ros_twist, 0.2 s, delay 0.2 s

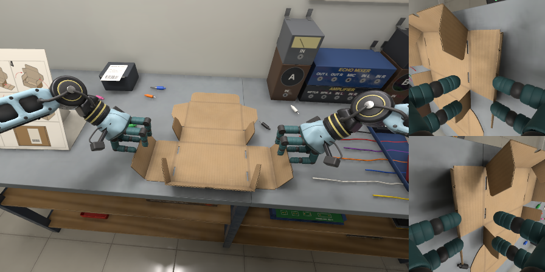R 453 -185 73, 1 62 -78, 1 78 62, 35, tips 19 -25 109, 19 26 111, -19 26 111, -19 -25 109. L 457 198 73, -1 -62 -79, 1 79 -62, 35, tips 19 25 109, 19 -26 110, -19 -26 111, -19 25 109. Base. Head 4 50. Camera 128 5 516, 64 4 -76, 7 -100 0

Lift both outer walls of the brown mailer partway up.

right_twist: {linear: {x: 0.005, y: -0.118, z: 0.023}, angular: {x: 0.00, y: 0.00, z: 0.00}}
right_gripper: {position: 0.043}
right_thumb: {thumb_x: 0.000, thumb_y: -0.020, thumb_z: 0.018}
right_index: {index_x: 0.000, index_y: 0.012, index_z: 0.015}
right_middle: {middle_x: 0.000, middle_y: 0.012, middle_z: 0.013}
right_ring: {ring_x: 0.000, ring_y: -0.024, ring_z: 0.020}
left_twist: {linear: {x: 0.002, y: 0.121, z: 0.021}, angular: {x: 0.00, y: 0.00, z: 0.00}}
left_gripper: {position: 0.043}
left_thumb: {thumb_x: 0.000, thumb_y: 0.026, thumb_z: 0.024}
left_index: {index_x: 0.000, index_y: -0.017, index_z: 0.016}
left_middle: {middle_x: 0.000, middle_y: -0.013, middle_z: 0.013}
left_ring: {ring_x: 0.000, ring_y: 0.026, ring_z: 0.023}
cmd_vel: {linear: {x: 0.000, y: 0.000}, angular: {z: 0.00}}
head: {pan: 0.00, tilt: 0.00}
